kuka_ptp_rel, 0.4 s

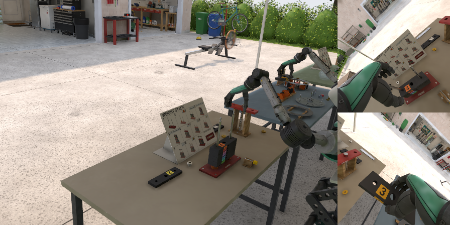R joints 129 54 -81 54 89 -88 -4, 614 -448 381, 1 3 -100, 100 9 1, 50, tips 15 13 124, 22 79 126, 4 78 125, -12 77 121, -27 74 109. L joints 137 66 -90 93 89 -88 27, 542 331 365, 0 1 -100, -100 1 0, 72, tips 15 -3 125, 21 -90 126, 4 -91 126, -13 -91 122, -28 -91 109. Torso joints 185. Base. Camera -167 1703 907, 60 -71 -37, -75 -66 5

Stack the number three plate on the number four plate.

R: PTP_REL {A1 -0.07, A2 0.06, A3 0.02, A4 -0.27, A5 0.08, A6 0.06, A7 -0.28}
R: GRIP(34.9)
L: PTP_REL {A1 0.06, A2 -0.22, A3 0.00, A4 0.07, A5 -0.05, A6 -0.09, A7 0.22}
L: GRIP(72.3)
SET_base({forward 0.0, left 41.7, turn_left 0.15})
